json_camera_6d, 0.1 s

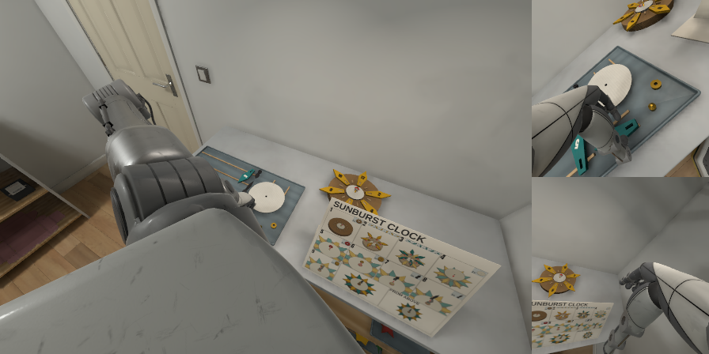R 338 1 201, 0 65 76, 85 -40 34, 104, tips 9 -10 133, 25 112 135, 7 113 135, -11 113 131. L -89 166 816, -10 78 62, -60 45 -66, 18, tips 16 -27 122, 18 -75 124, 7 -47 80, -11 -44 72. Base. Head 59 50. Camera 1619, 0 -64 -76
{"right": {"position": [0.338, 0.001, 0.201], "rotation": [-0.522, -0.650, 0.552, 0.853, -0.398, 0.337], "gripper": 0.104, "thumb": [0.009, -0.010, 0.133], "index": [0.025, 0.112, 0.135], "middle": [0.007, 0.113, 0.135], "ring": [-0.011, 0.113, 0.131]}, "left": {"position": [-0.089, 0.166, 0.816], "rotation": [0.796, 0.439, -0.417, -0.597, 0.452, -0.663], "gripper": 0.018, "thumb": [0.016, -0.027, 0.122], "index": [0.018, -0.075, 0.124], "middle": [0.007, -0.047, 0.080], "ring": [-0.011, -0.044, 0.072]}, "base": [0.000, 0.000, 0.000], "head": [1.022, 0.867]}

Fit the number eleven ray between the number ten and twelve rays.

{"right": {"position": [0.338, 0.001, 0.201], "rotation": [-0.522, -0.651, 0.552, 0.853, -0.398, 0.337], "gripper": 0.104, "thumb": [0.009, -0.010, 0.133], "index": [0.025, 0.112, 0.135], "middle": [0.007, 0.113, 0.135], "ring": [-0.011, 0.113, 0.131]}, "left": {"position": [-0.091, 0.175, 0.826], "rotation": [0.795, 0.434, -0.424, -0.600, 0.463, -0.652], "gripper": 0.018, "thumb": [0.016, -0.026, 0.122], "index": [0.018, -0.075, 0.124], "middle": [0.007, -0.047, 0.081], "ring": [-0.011, -0.044, 0.072]}, "base": [0.000, 0.000, 0.000], "head": [1.022, 0.867]}
